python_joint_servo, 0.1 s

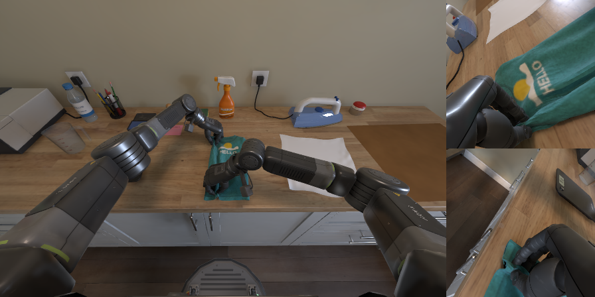R joints 57 29 -76 106 72 -59 -19, 360 22 928, 0 -1 -100, 3 100 -1, 1, tips 16 43 122, 21 58 125, 4 58 125, -13 54 122, -27 56 109. L joints 71 6 -68 30 100 -68 -72, 602 38 931, -1 -1 -100, -9 100 -1, 1, tips 14 -37 125, 18 -52 126, 3 -52 125, -13 -47 122, -28 -49 110. Torso joints 390. Base. Head 0 48. Camera 72 -1 1481, 67 0 -74, 0 -100 0
right.servo_j([0.988, 0.502, -1.329, 1.842, 1.260, -1.035, -0.325])
right.gripper.move(0.001)
right.move_thumb(0.016, 0.043, 0.122)
right.move_index(0.021, 0.058, 0.125)
right.move_middle(0.004, 0.058, 0.125)
right.move_ring(-0.013, 0.054, 0.122)
right.move_little(-0.027, 0.056, 0.109)
left.servo_j([1.241, 0.105, -1.195, 0.517, 1.747, -1.195, -1.264])
left.gripper.move(0.001)
left.move_thumb(0.014, -0.037, 0.125)
left.move_index(0.018, -0.052, 0.126)
left.move_middle(0.003, -0.052, 0.125)
left.move_ring(-0.013, -0.047, 0.122)
left.move_little(-0.028, -0.049, 0.110)
torso.move(0.390)
base.move(0.000, 0.000, 0.000)
head.move(-0.001, 0.836)

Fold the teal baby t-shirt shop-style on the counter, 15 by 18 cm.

right.servo_j([1.029, 0.501, -1.317, 1.876, 1.274, -1.091, -0.281])
right.gripper.move(0.000)
right.move_thumb(0.017, 0.055, 0.117)
right.move_index(0.021, 0.047, 0.121)
right.move_middle(0.005, 0.053, 0.123)
right.move_little(-0.027, 0.055, 0.109)
left.servo_j([1.253, 0.138, -1.177, 0.588, 1.750, -1.209, -1.230])
left.gripper.move(0.000)
left.move_thumb(0.017, -0.064, 0.115)
left.move_index(0.019, -0.037, 0.120)
left.move_middle(0.004, -0.045, 0.122)
left.move_ring(-0.013, -0.048, 0.122)
head.move(-0.004, 0.834)
